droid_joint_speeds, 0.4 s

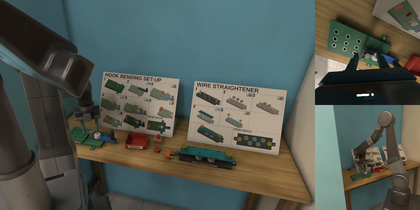R joints 8 22 100 0 58 1, 439 -116 59, 0 0 -100, -14 -99 0, 52. Torso joints 377. Base. Camera -418 -97 659, 80 -35 -50, -39 -92 1

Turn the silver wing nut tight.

[0.00, 0.00, -0.01, 0.00, 0.01, -0.38, 0.72, 0.000, 0.000, 0.000, 0.000]
